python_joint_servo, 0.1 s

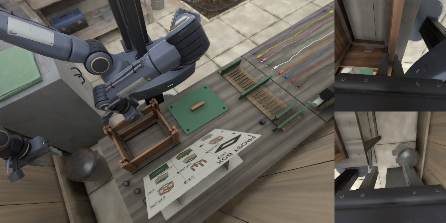R joints 80 21 48 100 -38 59 -26, 340 -500 200, 0 0 -100, 17 -99 0, 56. L joints -33 72 40 89 -51 83 17, 275 -130 143, -6 34 -94, -99 -17 0, 8. Torso joints 581. Base. Camera 646 -93 777, -46 11 -88, 39 92 -9
right.servo_j([1.390, 0.373, 0.844, 1.748, -0.672, 1.026, -0.455])
right.gripper.move(0.056)
left.servo_j([-0.575, 1.254, 0.703, 1.548, -0.894, 1.448, 0.289])
left.gripper.move(0.008)
torso.move(0.581)
base.move(0.000, 0.000, 0.000)

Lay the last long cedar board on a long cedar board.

left.servo_j([-0.568, 1.309, 0.681, 1.553, -0.939, 1.399, 0.307])
left.gripper.move(0.000)
